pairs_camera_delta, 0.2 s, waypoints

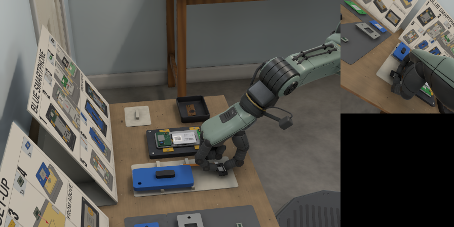R 117 132 1178, -2 85 53, -99 7 -14, 6, tips 22 38 128, 24 73 130, 8 53 88, -13 49 78. Base. Camera 756, -2 -84 -54

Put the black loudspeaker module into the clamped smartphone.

position x=+0 y=+0 z=+0 grip=-6 thumb thumb_x=+0 thumb_y=+4 thumb_z=-1 index index_x=+0 index_y=-4 index_z=-1 middle middle_x=+0 middle_y=-1 middle_z=-4 ring ring_x=+0 ring_y=+0 ring_z=-3
